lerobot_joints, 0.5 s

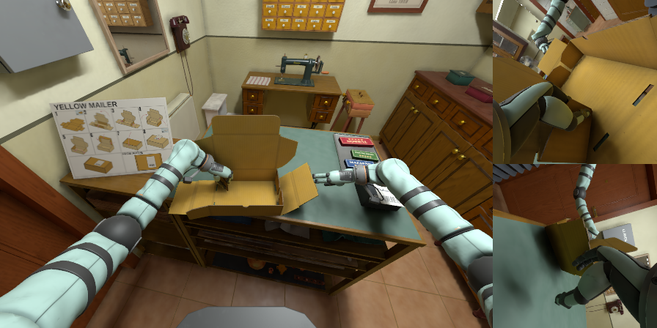R joints 32 53 -23 76 141 -74 -86, 528 -266 67, 43 39 -81, -11 92 39, 58, tips 12 4 104, 18 75 106, 4 75 105. L joints 50 19 -21 61 102 -94 -47, 555 71 27, 10 -14 -99, 8 99 -13, 0, tips 25 -31 102, 17 -35 103, 5 -28 99. Torso joints 294. Base. Head 0 40. Camera 116 -2 566, 71 0 -70, 0 -100 0
{"right_j1.pos": 31.7, "right_j2.pos": 52.7, "right_j3.pos": -23.3, "right_j4.pos": 76.3, "right_j5.pos": 141.2, "right_j6.pos": -74.0, "right_j7.pos": -85.8, "right_grip.pos": 72, "right_thumb_x.pos": 12.3, "right_thumb_y.pos": 3.9, "right_thumb_z.pos": 104.5, "right_index_x.pos": 17.5, "right_index_y.pos": 74.7, "right_index_z.pos": 105.7, "right_middle_x.pos": 3.5, "right_middle_y.pos": 74.8, "right_middle_z.pos": 105.3, "left_j1.pos": 50.4, "left_j2.pos": 18.7, "left_j3.pos": -21.1, "left_j4.pos": 60.7, "left_j5.pos": 101.8, "left_j6.pos": -94.0, "left_j7.pos": -46.9, "left_grip.pos": 0, "left_thumb_x.pos": 25.5, "left_thumb_y.pos": -31.5, "left_thumb_z.pos": 101.6, "left_index_x.pos": 17.1, "left_index_y.pos": -34.9, "left_index_z.pos": 102.8, "left_middle_x.pos": 4.5, "left_middle_y.pos": -27.7, "left_middle_z.pos": 99.1, "t1.pos": 293.9, "forward.pos": 0.0, "left.pos": 0.0, "turn_left.pos": 0.0, "pan.pos": -0.1, "tilt.pos": 40.0}

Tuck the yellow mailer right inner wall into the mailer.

{"right_j1.pos": 36.5, "right_j2.pos": 54.4, "right_j3.pos": -28.5, "right_j4.pos": 88.3, "right_j5.pos": 131.3, "right_j6.pos": -64.0, "right_j7.pos": -74.2, "right_grip.pos": 74, "right_thumb_x.pos": 12.3, "right_thumb_y.pos": 2.9, "right_thumb_z.pos": 104.5, "right_index_x.pos": 17.5, "right_index_y.pos": 75.7, "right_index_z.pos": 105.7, "right_middle_x.pos": 3.6, "right_middle_y.pos": 75.1, "right_middle_z.pos": 105.0, "left_j1.pos": 50.2, "left_j2.pos": 18.5, "left_j3.pos": -21.0, "left_j4.pos": 60.2, "left_j5.pos": 101.4, "left_j6.pos": -93.4, "left_j7.pos": -47.8, "left_grip.pos": 0, "left_thumb_x.pos": 6.8, "left_thumb_y.pos": -54.7, "left_thumb_z.pos": 89.2, "left_index_x.pos": 13.9, "left_index_y.pos": -17.8, "left_index_z.pos": 92.2, "left_middle_x.pos": 4.5, "left_middle_y.pos": -27.7, "left_middle_z.pos": 99.0, "t1.pos": 293.9, "forward.pos": 0.0, "left.pos": -0.2, "turn_left.pos": 0.0, "pan.pos": 0.0, "tilt.pos": 39.9}
